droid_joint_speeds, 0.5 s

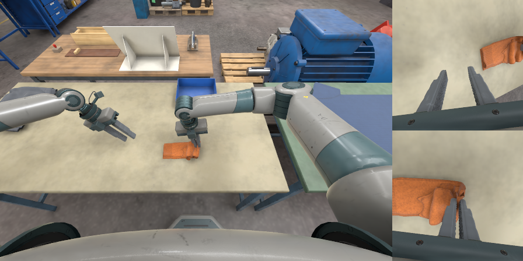R joints 73 11 -99 98 71 -91 90, 511 -5 50, 0 -18 -98, 0 -98 18, 7. L joints 71 67 -91 109 98 -58 34, 516 313 109, 0 -44 -90, 0 -90 44, 44. Torso joints 789. Base. Head 0 54. Camera 129 2 704, 58 0 -81, 0 -100 0

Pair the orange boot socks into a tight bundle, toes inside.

[0.04, -0.37, -0.14, -0.38, 0.12, -0.28, 0.02, 0.95, 0.00, 0.00, 0.00, 0.00, 0.00, 0.00, 0.00, 0.66, 0.000, 0.000, 0.000, 0.000, 0.00, 0.00]
